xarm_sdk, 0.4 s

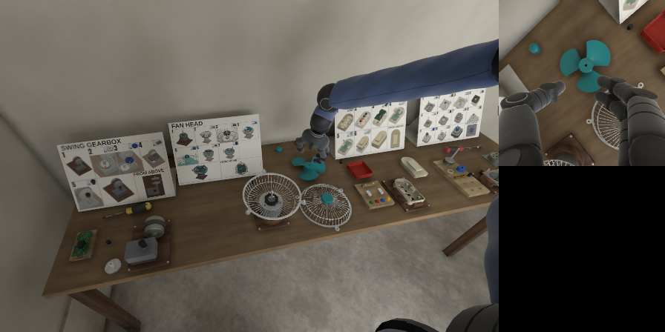R 862 -479 161, 32 -14 -94, -68 -72 -13, 54, tips 0 -41 176, 15 35 177, -15 35 177. Base. Camera 137 -27 890, 69 -16 -71, -23 -97 0
arm.set_servo_cartesian([861.6, -479.4, 161.0, -172.2, -19.1, -46.2])
arm.set_gripper_position(302)
arm.move_thumb(0.0, -41.5, 175.8)
arm.move_index(15.2, 35.1, 177.0)
arm.move_middle(-15.2, 35.1, 177.1)
base.move(0.0, 0.0, 0.0)

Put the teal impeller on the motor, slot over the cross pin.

arm.set_servo_cartesian([881.8, -500.2, 99.7, -186.6, -20.0, -12.7])
arm.set_gripper_position(317)
arm.move_thumb(0.0, -40.1, 176.8)
arm.move_index(15.2, 39.3, 178.0)
arm.move_middle(-15.2, 39.3, 178.0)
